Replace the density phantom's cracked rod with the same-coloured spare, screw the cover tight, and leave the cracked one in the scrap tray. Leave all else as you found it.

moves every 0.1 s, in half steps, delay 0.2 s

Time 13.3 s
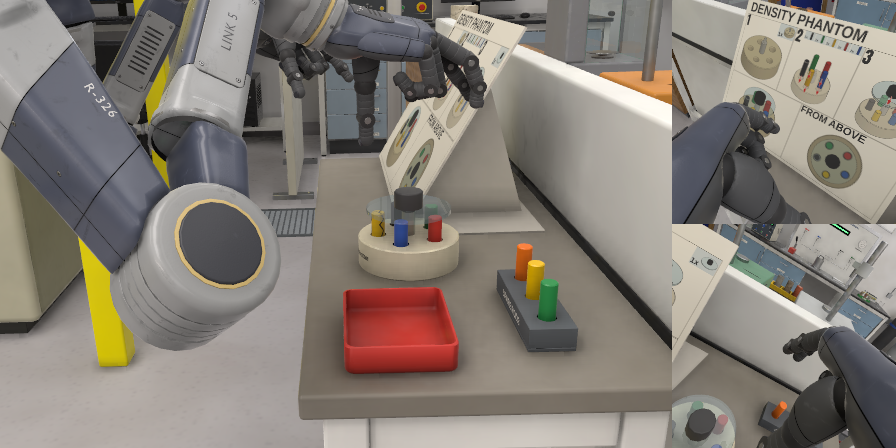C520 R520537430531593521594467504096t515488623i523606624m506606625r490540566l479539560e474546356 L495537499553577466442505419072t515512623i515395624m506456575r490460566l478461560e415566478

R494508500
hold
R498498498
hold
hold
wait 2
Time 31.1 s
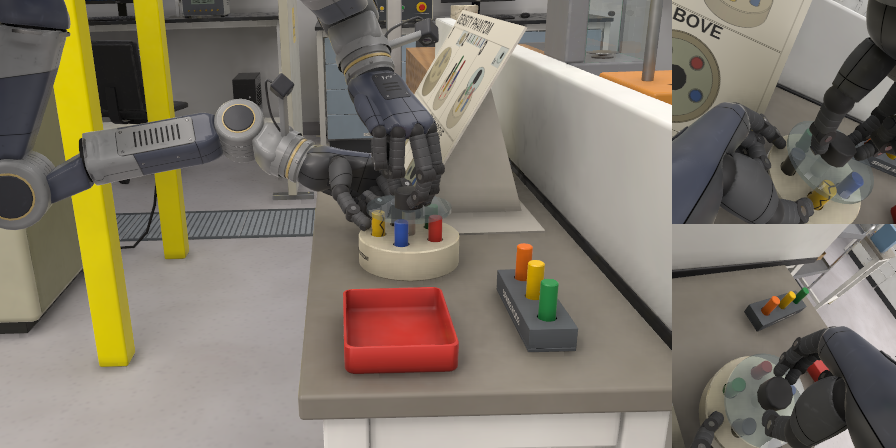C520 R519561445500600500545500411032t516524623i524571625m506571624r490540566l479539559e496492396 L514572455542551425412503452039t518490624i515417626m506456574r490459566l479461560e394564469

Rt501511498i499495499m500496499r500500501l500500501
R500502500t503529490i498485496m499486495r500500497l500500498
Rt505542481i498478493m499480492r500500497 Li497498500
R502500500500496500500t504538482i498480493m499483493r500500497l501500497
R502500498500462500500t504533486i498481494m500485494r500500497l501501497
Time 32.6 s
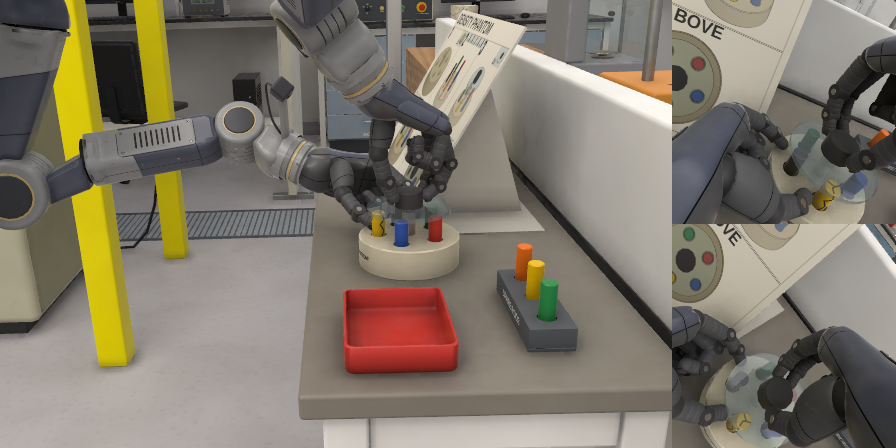C520 R519561445500600499590500544026t515527624i524569625m506567624r491541557l479541552e499480363 L515573456543552426412505452029t520482624i518420625m506456570r490460563l480461557e394564469

R494502504502434502500m500490497r500502499 Lm501500500r500499500l500499500
R494502504502446502500t503520494m500491497 Lt494502500i497502500m500500502r500500501l500499501
R496502504502450502500t503519494i499488497 Lt494506501i497499500r500500502l500500502
R496502504500448502500e504570472 Lm500500502
R496502504500442502500t502518495i499490498m500492498e501610466 Lm500500502r500500502
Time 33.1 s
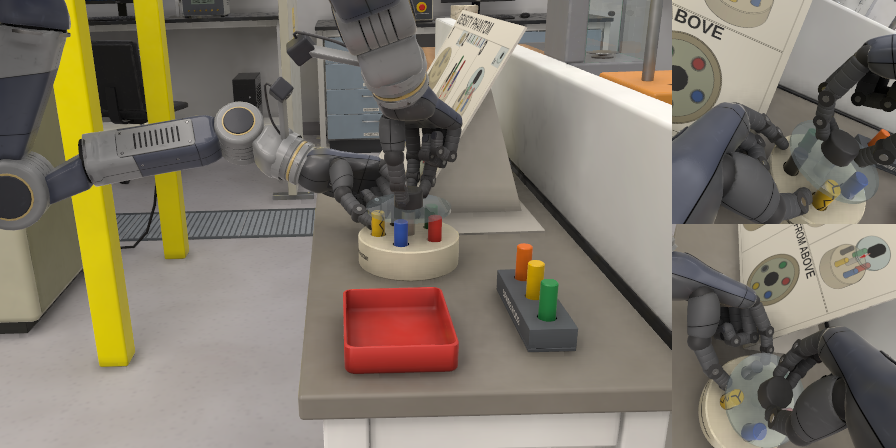C520 R519561445501600499546500589025t515528624i523569625m506567624r490543556l478542551e496475353 L514573456544552426413505452029t520482624i518420626m506456569r491459561l479460556e393564469

R494502504500438502500t502518495m500493498e498628482 Lt494507500l500500501
R494500502500434502500t502517495i499491498e494620504 Li497498500
R494502502500420502500t502516495m501495498e499600538 Lm500500501
R494502502498404502500t501515496i499492498 Lr500500501
R494502500498394502500t501514496
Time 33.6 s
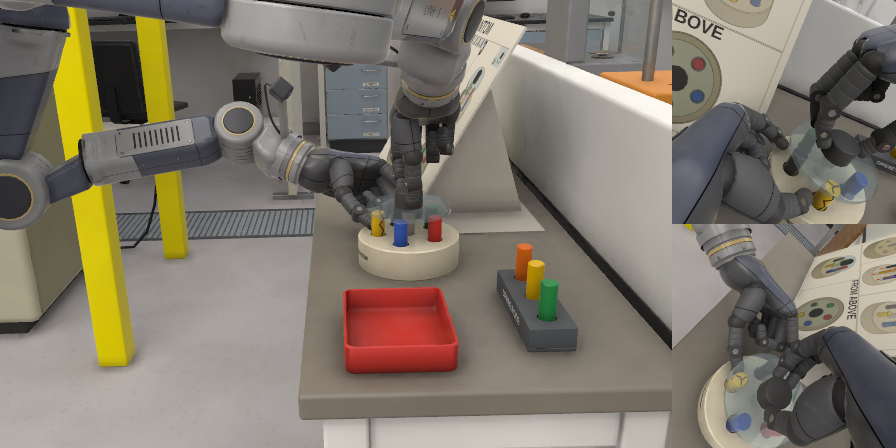C520 R520561445501600500491500600026t515527624i523569625m505566625r490543556l478542551e496500347 L514573456544552426413505452029t521482624i518420626m506456572r491459564l478460558e393564469

R494502500498392502500t501515496 Ll501500501
R492502500498394502500t502516496m500494498e510478622
R494502498498400502500t502517495i499491498e502466626 L494518496
R494500498498434502500t503518495m500494498
R494500498498474500500
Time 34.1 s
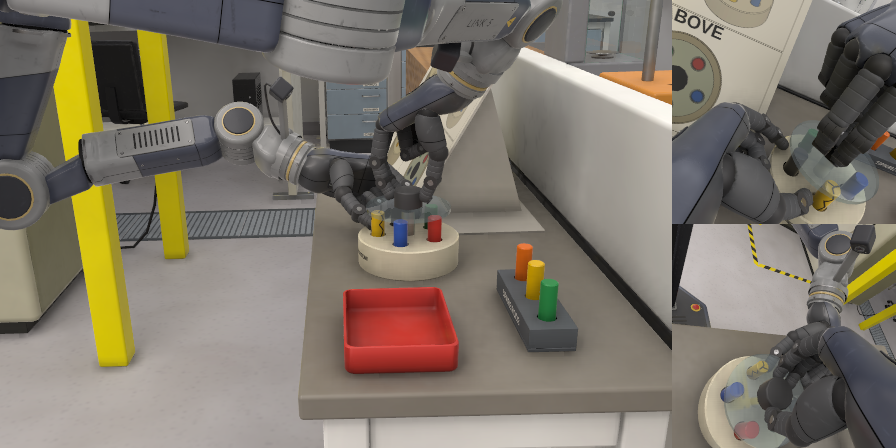C520 R520561445500600500413500549026t514526624i523568625m506566624r490543556l478542551e499506372 L514573456544552426413505452030t521483624i518420626m506456572r491459564l479460558e393564469

hold
hold
R494502496t501510498i500496499m500497499
Rt500501500i500499500m500499500
Rt500499500i500502500m500501500
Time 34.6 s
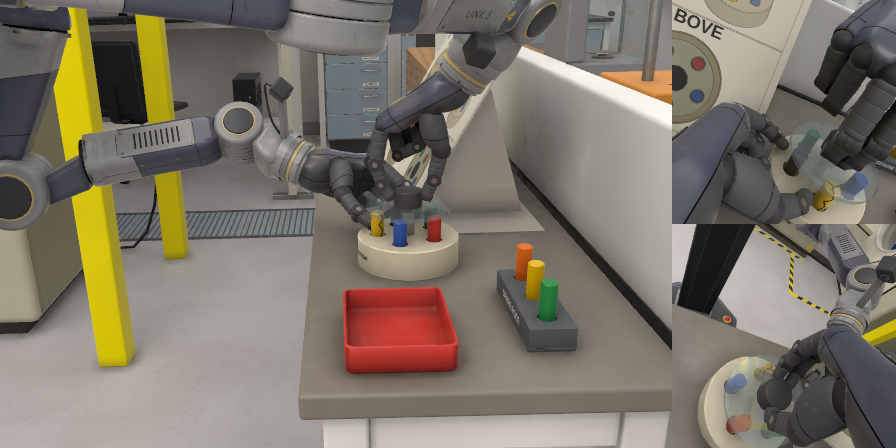C520 R519561445500600500405500530026t515526624i523568625m506566624r490543556l478542551e498503383 L514573455543552426412505452030t521483624i518420626m506456572r491459565l479460558e393564469

Rt501498500i500503500m500503500
R496502496t501498500i500504500m500504500
Rt501495500i500507500m500508500r500499502l500499501
R500500498500500500500t501494500i500505500r500498504l500499503
Rm500505501r500499503l500499503
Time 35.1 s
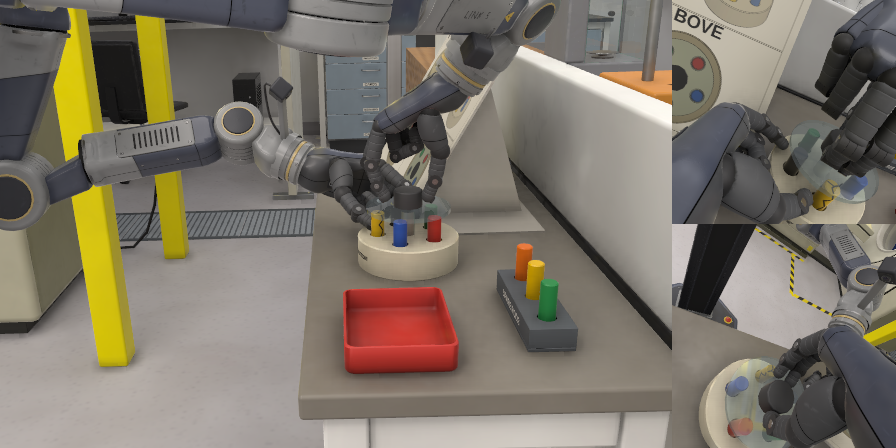C520 R519561445500600500405500530034t514521624i523572625m506570624r490543556l478542551e498503382 L514573455543552426412505452030t521483624i518419626m506456572r491459565l479460558e393564469

Rt500499500i501501500r500499506l501499505
R498500500500508500500
R498500500500544500500r500500504l500500503
R500500498500582500500r500500502l500500502e502516398
R500498496500602500500r500500502l500500502
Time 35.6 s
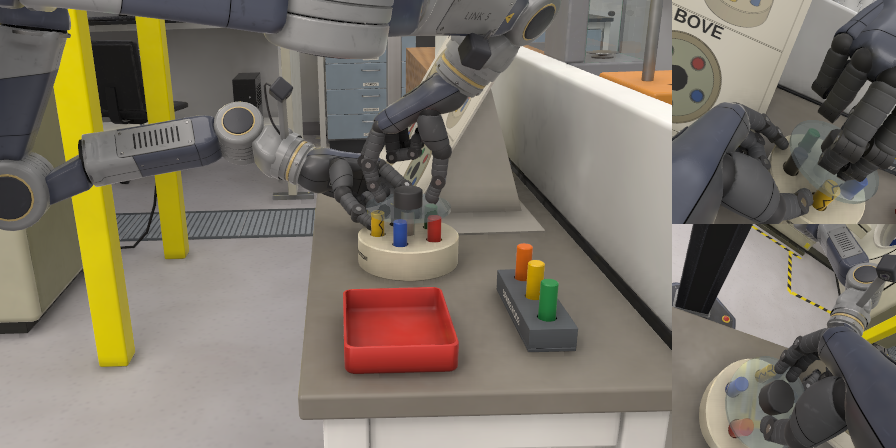C520 R519561445500600500407500536044t515517624i524576625m506576625r490541563l479540557e498503382 L514573455543552426412505452030t521483624i518419626m506456572r491459565l479460558e393564469

R498498496502606500500e486510380
R498498500502604500500r500499501
R500498502502600500500l501499501e487468420
R498498502502586500500e495430446
R498500500502570500500e502402476
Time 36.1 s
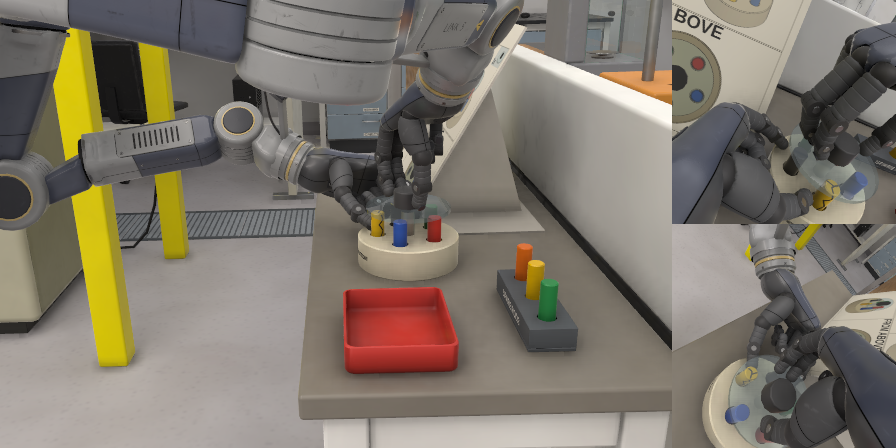C520 R519561445500600499473501596044t515517624i524576625m506576625r490540566l478540559e497506354 L514573455543552426412505452030t521483624i518419626m506456572r491459565l479460558e393564469

R500500500500562500500e502392502
R500500500500558500500
R498500500500554500500
R496500500502552500500e498444528
R498500500502552500500
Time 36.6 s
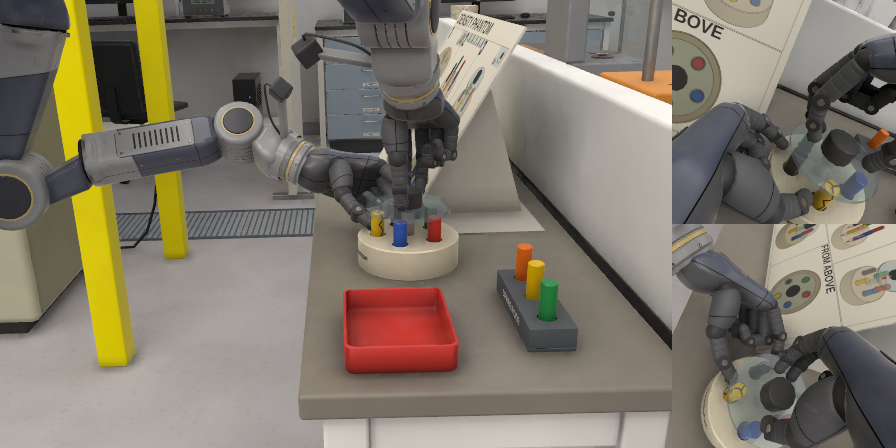C520 R519561445500600499535501594044t515517624i524576625m506576625r490540566l479539560e497482349 L514573455543552426412505452030t521483624i518419626m506456572r491459565l479460558e393564469

R498500500500556500500
R500500500500568500500
R500498502500578500500e513520542
R500498502500590500500e513516564
R500500502500600500500e511516584
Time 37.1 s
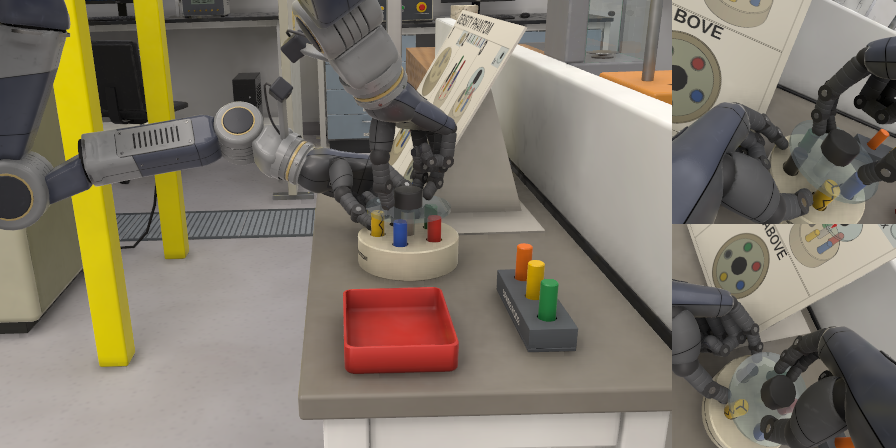C520 R518561445500600500579500561044t515517624i524576625m506576625r490540566l479539560e497476356 L514573455543552426412505452030t521483624i518419626m506456572r491459565l479460558e393564469

R500500502500604500500
R500500500498606500500e502526596
R498502500498606500500
R498500500498606500500t500502500i500498500m500498500e490532588
R496502498500606502500t500505499m500497499
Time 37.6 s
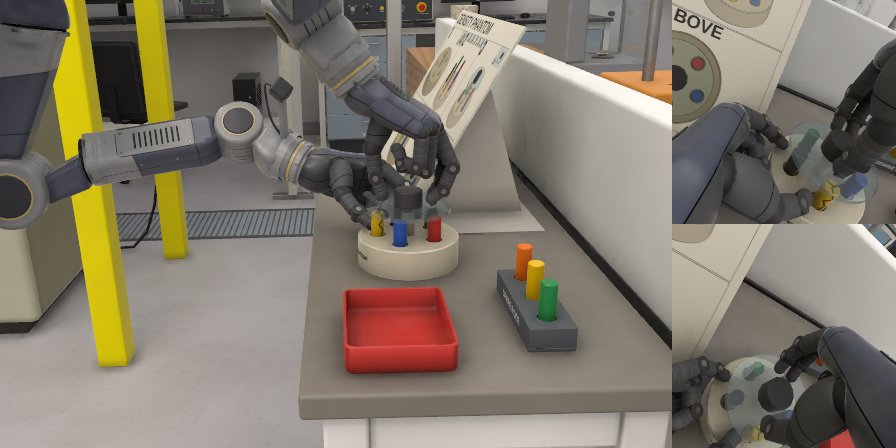C520 R519561445501600501596500472044t515517624i524576625m506576625r490540566l479539560e499481377 L514573455543552426412505452030t521483624i518419626m506456572r491459565l479460558e393564469

R496500498500604502500t500501500i500499500m500499500e483534572
R496500498498574502500t501506499i499497499m500497499l500500499
R498500500498532502500t500499500i500499500m500500501
Rt500505500i500497500m500497500
Rt500498501i500501501m500500501
